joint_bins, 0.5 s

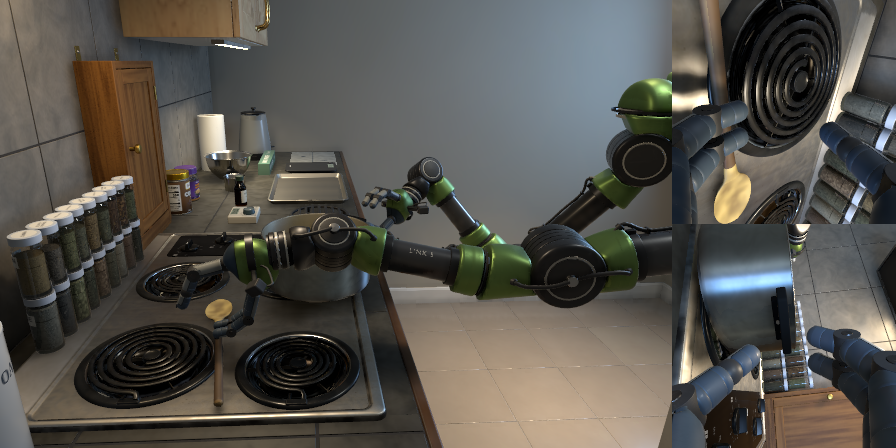R joints 25 29 108 50 -105 -41, 678 -265 98, 72 69 5, -3 -4 100, 35, tips 0 -27 146, 12 26 147, -12 26 147. L joints -10 71 29 -51 -23 -129, 989 116 61, 70 9 -71, 70 9 71, 54, tips 0 36 145, 12 -35 147, -12 -35 147. Torso joints 419. Camera 813 777 441, -5 -94 -33, -100 5 0

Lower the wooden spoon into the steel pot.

128 128 128 128 128 128 73 128 128 128 128 128 128 128 128 128 127 129 126 122 128 134 111 128 128 128 128 128 128 128 128 128 128
